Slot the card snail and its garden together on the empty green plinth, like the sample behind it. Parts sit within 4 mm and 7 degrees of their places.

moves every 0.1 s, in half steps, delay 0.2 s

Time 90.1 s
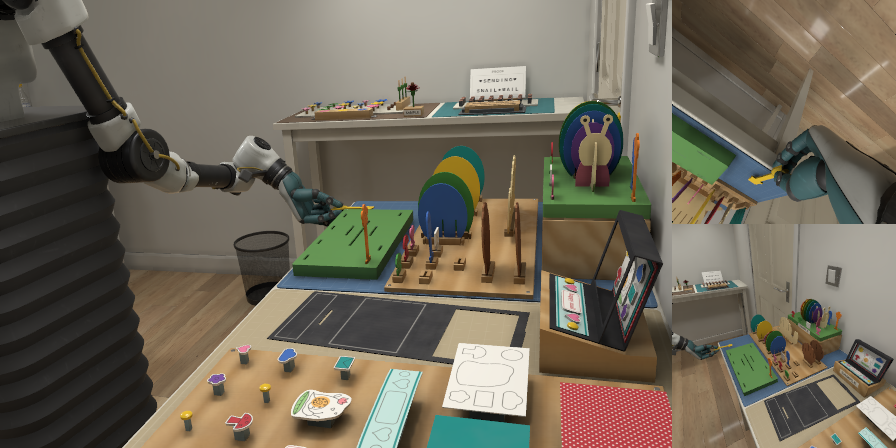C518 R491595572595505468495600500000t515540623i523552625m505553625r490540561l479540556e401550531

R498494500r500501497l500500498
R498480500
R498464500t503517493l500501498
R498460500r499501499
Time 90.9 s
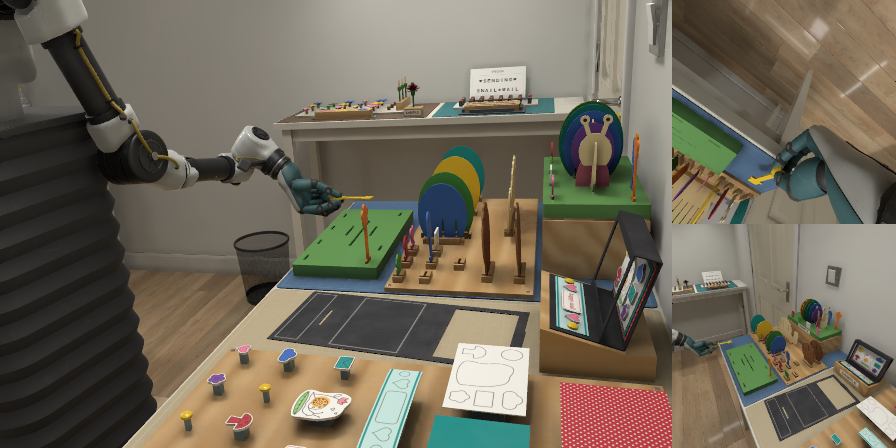C518 R490588572595505468495600500000t515540623i524551625m505553625r490542557l478542552e401550530

hold
hold
R498496500
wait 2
R501480494511508494500
R506466487522514490500
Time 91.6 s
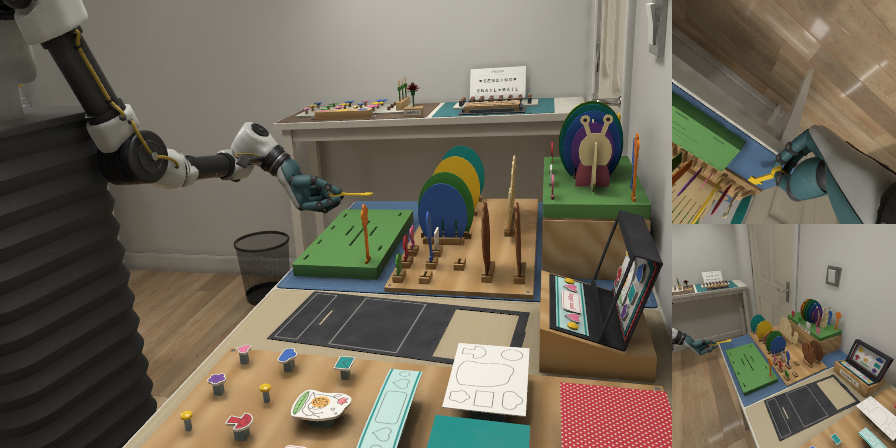C518 R490587572595505468495600500000t515540623i524551625m505553625r490542556l478542551e401550530

R512460478529520487500
R513464474529524487500
R513470472529526487500
R513474474531528487500
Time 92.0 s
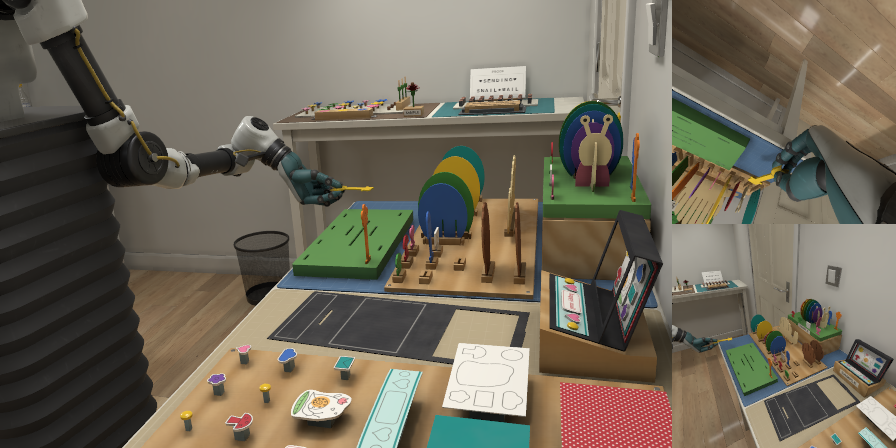C518 R492582568591504460502599514000t515540623i524551625m505553625r490542556l478542551e403550526

R513476472531528487500
R513478474530528489500i496489496r500501500
R513480474530526489500
R510480475530526489500
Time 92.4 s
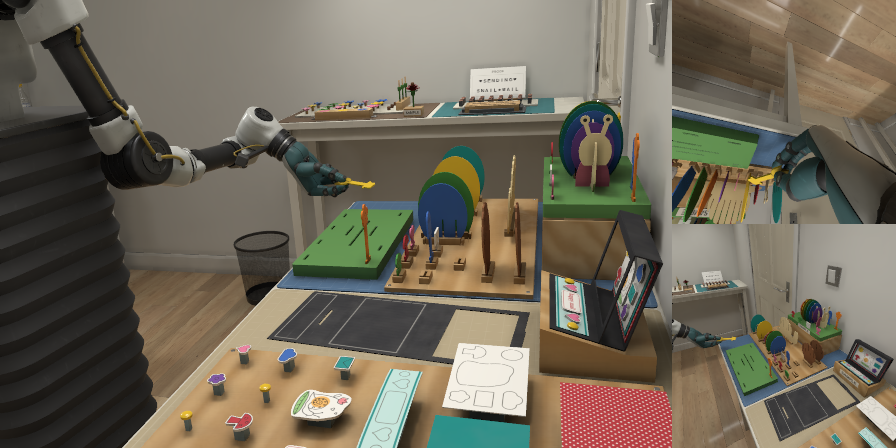C518 R495578563583506445515593532000t515540623i524551625m505553625r490542556l478542551e406550522

R510480475531526487500
R510480475531528487500
R512482476528528489500
R512482478528528489500
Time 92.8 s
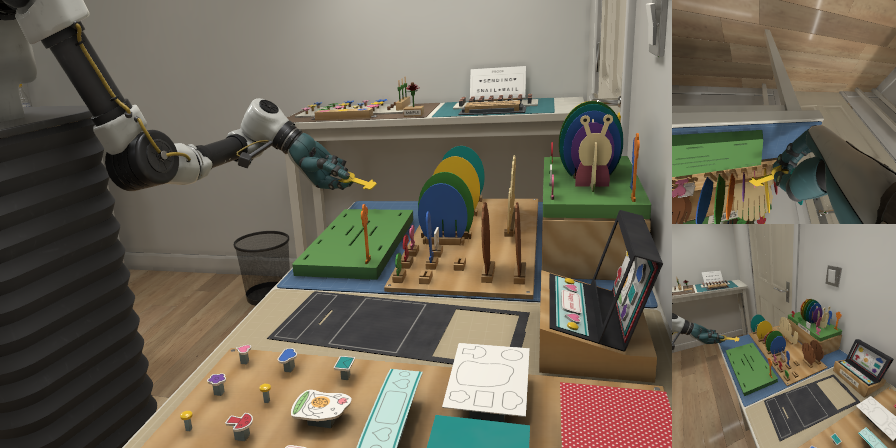C518 R497575557573513433529584547000t515540623i522552626m505553625r490543556l478542551e410549519

R512484480530526489500
R512484480531526487500
R511484482530528489500
R511484482530528489500
